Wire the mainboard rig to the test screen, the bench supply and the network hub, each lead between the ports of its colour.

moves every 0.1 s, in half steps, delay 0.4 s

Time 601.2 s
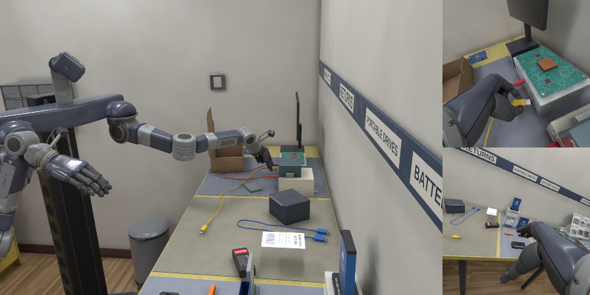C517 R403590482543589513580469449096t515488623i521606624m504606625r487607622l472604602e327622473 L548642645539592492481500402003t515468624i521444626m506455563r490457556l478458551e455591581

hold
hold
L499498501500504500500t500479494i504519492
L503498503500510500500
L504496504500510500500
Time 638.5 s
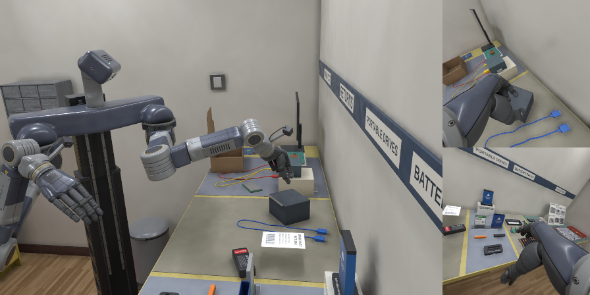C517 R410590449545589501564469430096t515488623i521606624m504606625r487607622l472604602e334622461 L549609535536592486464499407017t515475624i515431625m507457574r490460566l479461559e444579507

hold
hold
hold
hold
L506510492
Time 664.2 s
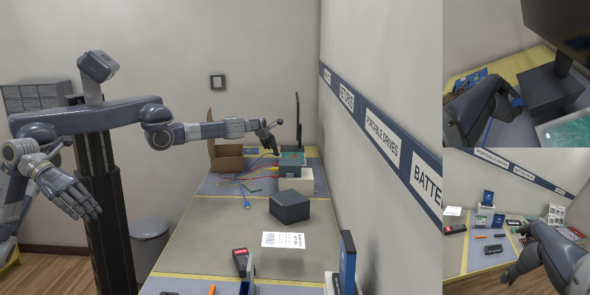C517 R410590450545589501564468430096t515488623i521606624m504606625r487607622l472604602e335622462 L562641695537593496489501401006t513468624i515439626m507455563r490457556l478458551e505581602

Lt511466481i510546473
hold
L523504484499504499500t512467483
L523504481t512468484i510546475
L525502477
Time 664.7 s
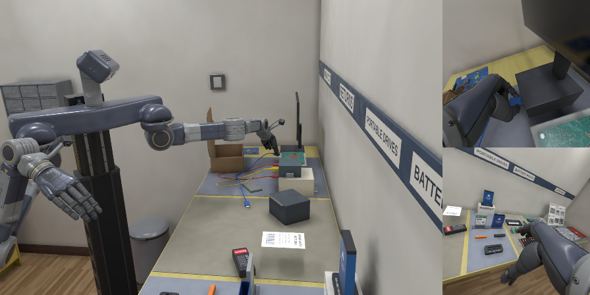C517 R410590450545589501564468430096t515488623i521606624m504606625r487607622l472604602e335622462 L563641694538593498492501400003t508462622i515435626m507455563r490457556l478458551e505582601

hold
L524504478496504498500t510469484i509545477
hold
hold
L525504477499504499500
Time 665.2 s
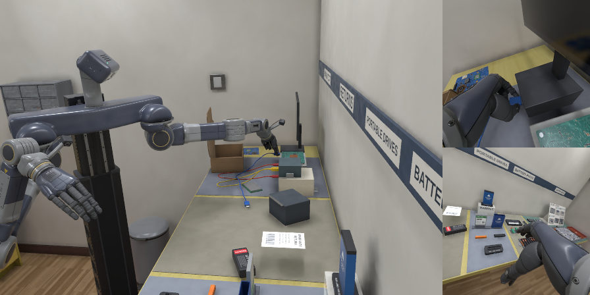C517 R410590450545589501564468430096t515488623i521606624m504606625r487607622l472604602e335622462 L563641694537593498492501400002t509461622i515433626m507455563r490457556l478458551e505582601

L527504473499502499500t511469483i510547475
hold
L525506474
hold
L525504477
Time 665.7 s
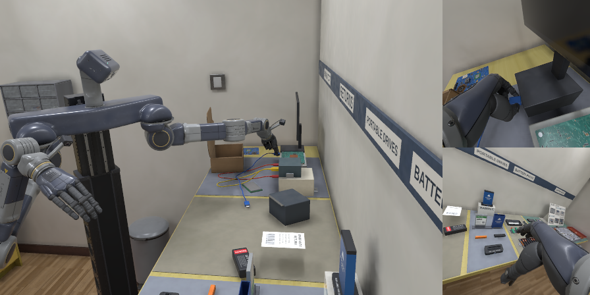C517 R410590450545589501564468430096t515488623i521606624m504606625r487607622l472604602e335622462 L563641694537593499493501400001t508460621i514432626m507455563r490457556l478458551e505583600

L522504480t508478489i507539484
L508502490t503492497i502514497
L494498500t500501500i500499500
L494498500t500502500i500497500
hold
hold
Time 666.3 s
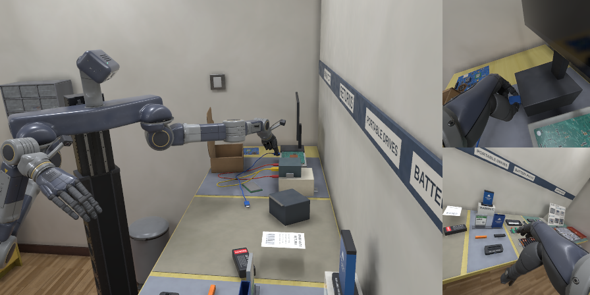C517 R410590450545589501564468430096t515488623i521606624m504606625r487607622l472604602e335622462 L563641693537593499494501400001t508458621i514431626m507455563r490457556l478458551e506583599

L494498503t500501500
L490500504
L484502506500498500500
L474502510500494500500e501496501
L468504513500492500500e500492500
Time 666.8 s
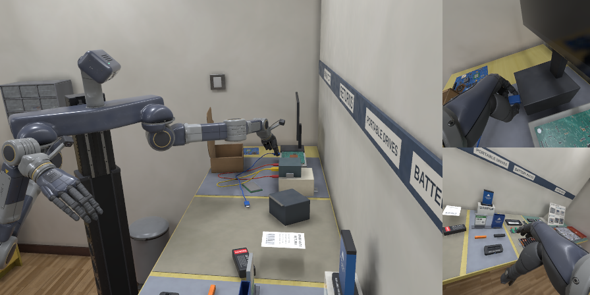C517 R410590449545589501564469430096t515488623i521606624m504606625r487607622l472604602e334622462 L563641693538593497491500400005t508461621i514426627m507455563r490457556l478458551e506582600

L473502512500494500500i500501500e500498500
L480502508i500502500e500500500
L487502504500498500500t502505501i500504500m500501503r500501502l500501502
L494498503t504507502i500505499m500501506r500501504l500501503
Lt505508503i500505499r500503505l501502506
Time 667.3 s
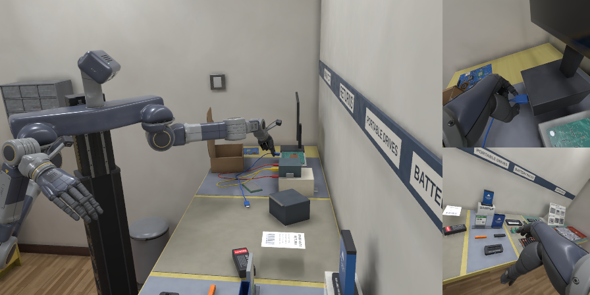C517 R411590450545589501564469430096t515488623i521606624m504606625r487607622l472604602e334622462 L557642696538593499496500400006t508462621i514428626m507455563r490457556l478458551e506581600

Lt504505502m500500504r500501506l501501504
Li500502500r500500504l500500503
Lt502501501m500500502r500499504l500500502
Lt502497501i501505500m500500506r500500503l501501503
L499496501i501507500
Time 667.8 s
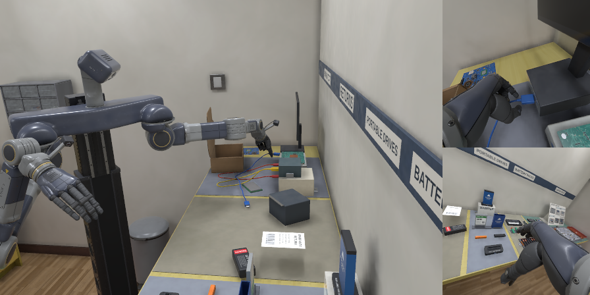C517 R411590450545589501564469430096t515488623i521606624m504606625r487607622l472604602e335622462 L555643697538593499497500400008t512468623i515433626m507456567r490459559l478460554e506581600

Lt501495500i501507500
L497496503t500495500i501506500
Lt500497500i501506500
L499496501t500500499i501506500
L501498499t500494498i500506498
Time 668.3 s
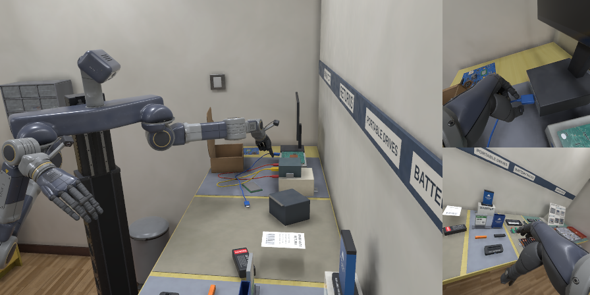C517 R411590450545589501564469430096t515488623i521606624m504606625r487607622l472604602e335622462 L556643697538593499497500400006t515468625i515437626m507457573r490459565l479461559e506581600

L509498495t501487496i501512495m500500497r500500498l500499498
L516498491t502481495i503516494r500500497l501500497
L515498492t503481494i503518493m500500497
Lt505480493i504520492m500500497r500500497l501500498
Lt505483493i504520491m500500497r500500497l500500498
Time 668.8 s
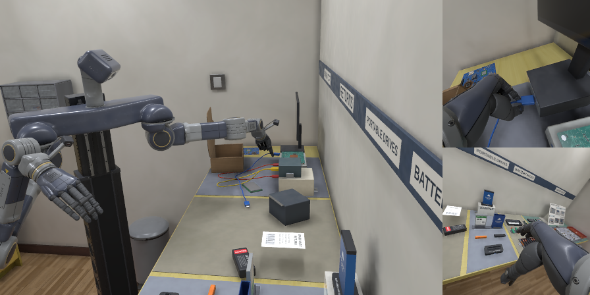C517 R410590450545589501564469430096t515488623i521606624m504606625r487607622l472604602e335622462 L556642697537593499497500400002t514467624i516444626m507456574r490459566l479461559e506581600

Lm500500497l500500498
Lt504484494m500500497r500500497l500500498
Lm500500497l500499498
L512498492t505483493i504521490m500500497r500499497l500499498
L516498485499500499500t505482493i504522490m500500497l500499498
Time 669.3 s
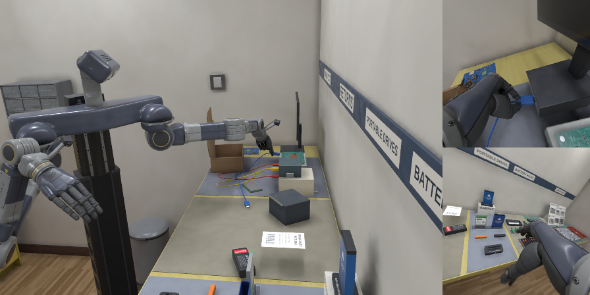C517 R410590450545589501564469430096t515488623i521606624m504606625r487607622l472604602e335622462 L556642697537593499498500400000t512459623i516446625m507456569r490460561l479461555e505582600

L519498480499498499500m500500497r500499498l500499498
L521498481m500499498
L521500484
Lt505482492i504524489m500499499r499499499l500499499
hold
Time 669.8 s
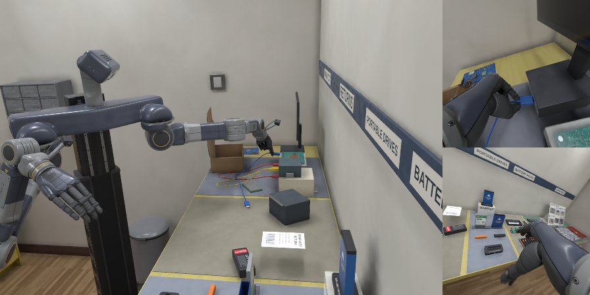C517 R410590450545589501564469430096t515488623i521606624m504606625r487607622l472604602e335622462 L556642696537593500499500400000t512458623i517445626m507456565r490459558l479460552e506582599

hold
L525500480499500499500
L531494474500496497500
L531494474
hold
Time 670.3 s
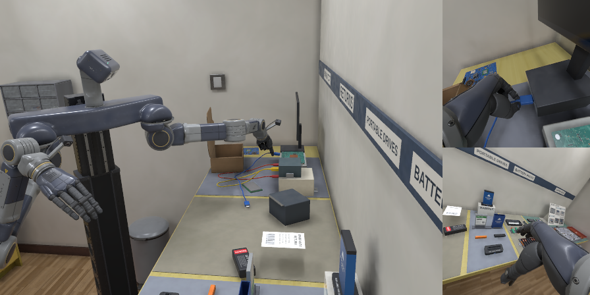C517 R410590450545589501564469430096t515488623i521606624m504606625r487607622l472604602e335622462 L557642696537593500500500400000t512458623i516445626m507455563r490458556l478458551e506582599

hold
hold
L531490477
L531488474
L521488481499508496500
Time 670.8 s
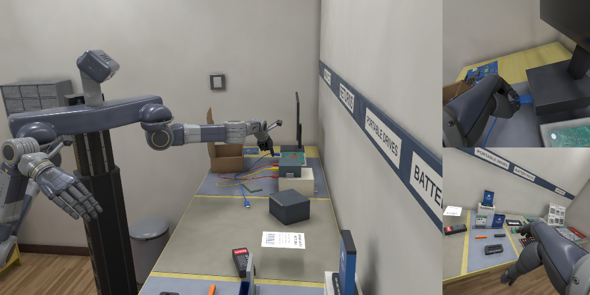C517 R410590450545589501564468430096t515488623i521606624m504606625r487607622l472604602e335622462 L557642695536593502504500400000t511457622i516443626m507455563r490458556l478458551e506584597

L509490489499510496500
L497492494500510497500e501478504
L490492498500510497500
L490492498
hold
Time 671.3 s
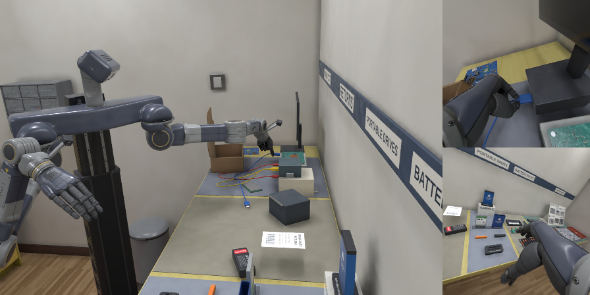C517 R410590450545589501564468430096t515488623i521606624m504606625r487607622l472604602e335622462 L557642694536593501503500400000t512456622i516442627m507455563r490458556l478458551e506583597

L494490497
hold
Lt504484493r500499500
L496496498t503492497i503517493m500500502r500500502l500501501
L499498499t502507501i501501498m500501503r500501504l501502506
